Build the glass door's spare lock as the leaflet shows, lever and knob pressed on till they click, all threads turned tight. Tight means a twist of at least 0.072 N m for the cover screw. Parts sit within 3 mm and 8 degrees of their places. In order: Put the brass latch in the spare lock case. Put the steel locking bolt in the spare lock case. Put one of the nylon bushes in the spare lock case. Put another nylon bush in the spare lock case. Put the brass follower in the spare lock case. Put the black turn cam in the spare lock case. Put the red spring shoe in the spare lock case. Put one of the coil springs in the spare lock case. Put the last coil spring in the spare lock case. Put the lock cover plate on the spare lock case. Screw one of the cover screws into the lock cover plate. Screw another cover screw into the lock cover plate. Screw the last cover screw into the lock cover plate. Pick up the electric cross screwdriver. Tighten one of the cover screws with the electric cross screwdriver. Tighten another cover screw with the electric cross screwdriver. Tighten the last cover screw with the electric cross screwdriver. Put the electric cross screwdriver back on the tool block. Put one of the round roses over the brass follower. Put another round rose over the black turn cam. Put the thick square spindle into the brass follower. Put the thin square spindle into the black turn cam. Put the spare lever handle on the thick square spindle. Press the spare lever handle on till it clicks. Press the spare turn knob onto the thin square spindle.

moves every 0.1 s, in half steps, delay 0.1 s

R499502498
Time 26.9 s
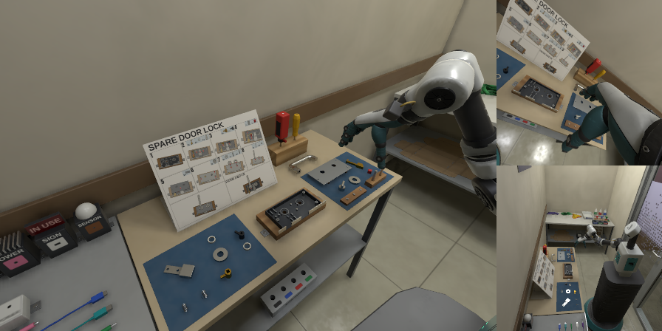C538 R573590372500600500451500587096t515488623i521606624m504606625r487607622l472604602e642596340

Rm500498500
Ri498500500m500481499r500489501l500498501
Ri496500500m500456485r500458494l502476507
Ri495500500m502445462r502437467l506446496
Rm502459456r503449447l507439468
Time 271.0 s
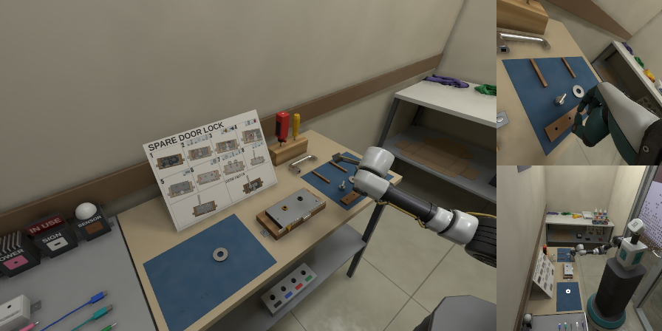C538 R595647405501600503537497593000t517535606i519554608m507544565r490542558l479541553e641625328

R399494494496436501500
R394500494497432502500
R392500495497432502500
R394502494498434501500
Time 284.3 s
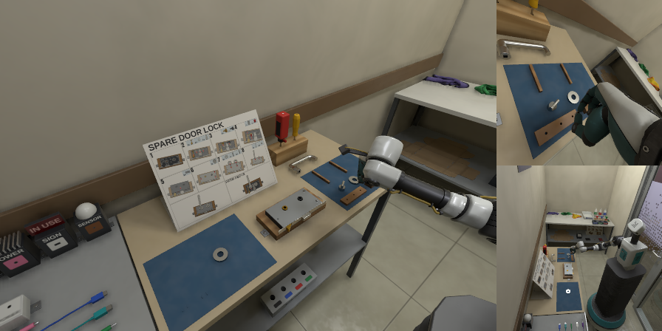C538 R595645406500600501526499597000t518536606i519555607m506544565r490542558l478541552e646622330

R410502462498462501500m500500501r500500501l500499501
R410502459498462501500m500500502r500500502l500499502
R410500459498460501500m500500503
R409500460498458501500t500503499
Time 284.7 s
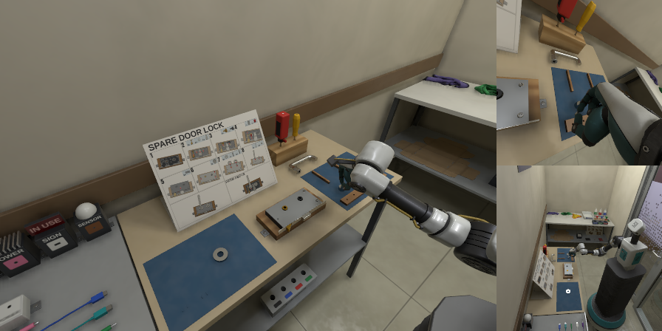C538 R579645399500600500502500600000t518536606i519555608m506544566r490542559l478541553e634629324

R412502461498460501500
R413502459498462501500
R410500459498460501500
R408500459498460501500
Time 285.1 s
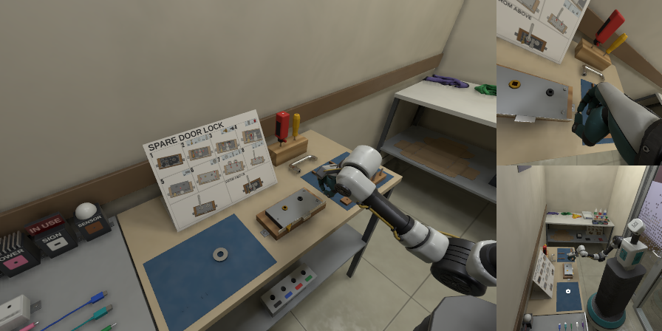C538 R561644391500600499474501597000t517536606i519555608m506544568r490542560l478541554e618634317

R412502461498460501500
R412502461498460501500
R412500461498460501500
R410500459498460501500
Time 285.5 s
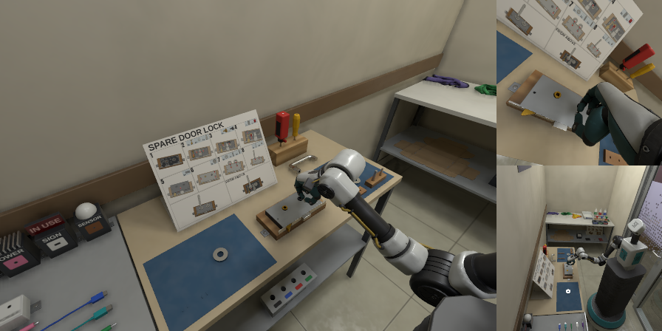C538 R543644382500600497448502585000t517536606i519555608m506544568r490542560l478541554e602634311

R412502458498460501500
R425506466498468501500
R447516475498478501500
R472524486500488500500
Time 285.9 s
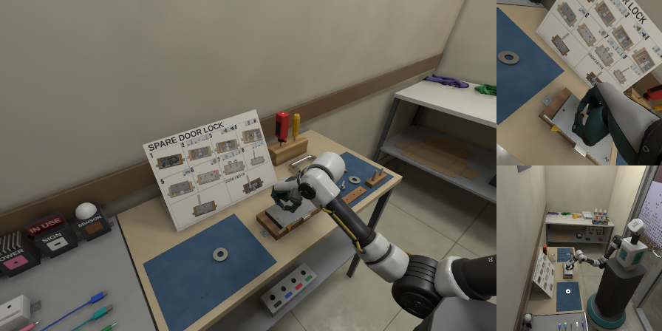C538 R526645374501600496427503568000t517536606i519555608m506544568r490542560l478541554e589631306

R491526494i501497498r500500501l501500501
R500520497
hold
hold
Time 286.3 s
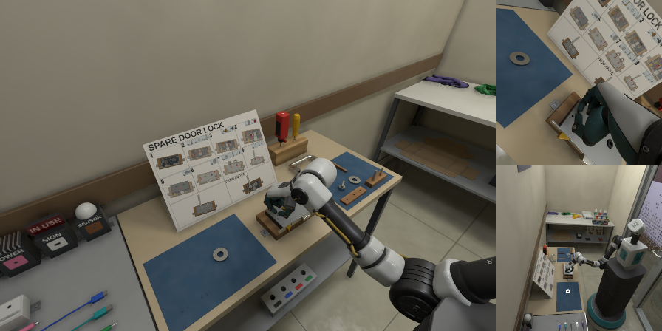C538 R523649373501600496423503564000t517536606i519555608m506544568r490542561l479540555e588631304

R499500498501500502500
hold
hold
hold
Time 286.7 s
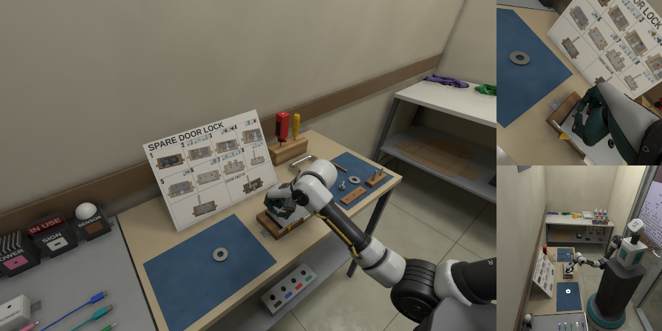C538 R522649373500600497423502564000t517536606i519555608m506544568r490542561l479541555e588631304

hold
R500504497
R500508497
R500508497
R500508497
hold
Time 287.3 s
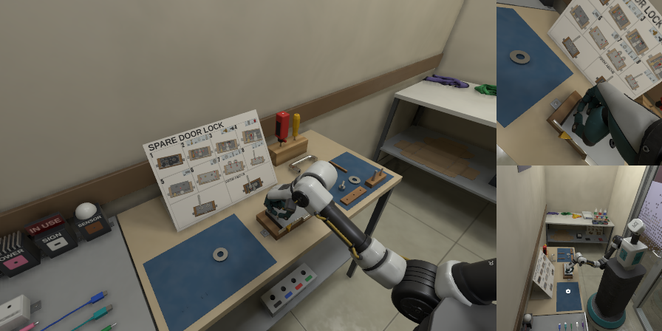C538 R523650372500600496423502564000t517536606i519555608m506544568r490542561l479541555e589632304

R502504499
hold
hold
R499502498
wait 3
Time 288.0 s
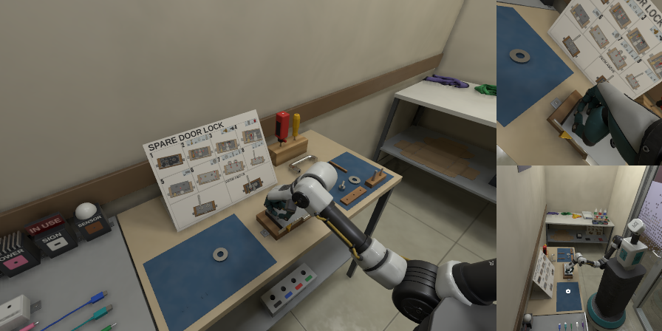C538 R523651373500600496423503564000t517536606i519555608m506544568r490542561l479541555e589632304

hold
hold
R498502497
hold
R500504497
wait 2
